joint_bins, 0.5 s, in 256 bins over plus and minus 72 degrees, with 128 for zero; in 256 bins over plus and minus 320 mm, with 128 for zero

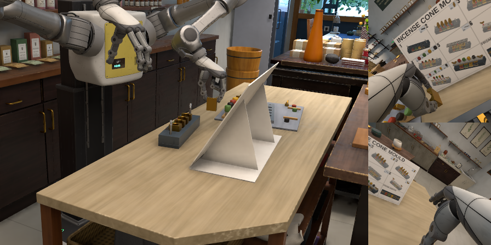R joints 92 103 -74 98 -81 67 -162, 561 -451 1144, 0 0 -100, 100 0 0, 104, tips 9 -10 133, 25 112 135, 6 113 135, -11 113 131. L joints 112 37 -104 129 69 -82 139, 546 4 961, 0 1 -100, -93 -37 0, 18, tips 15 -27 134, 17 -73 135, 7 -48 68, -11 -47 60. Torso joints 650. Base. Camera 1300 -1254 1337, -54 78 -31, 81 58 4

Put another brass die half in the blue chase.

128 128 128 128 128 128 128 255 128 128 128 128 128 128 128 128 128 128 128 128 133 97 138 106 139 124 131 6 128 128 128 128 128 128 128 128 128 128 128 128 128 128 128 128
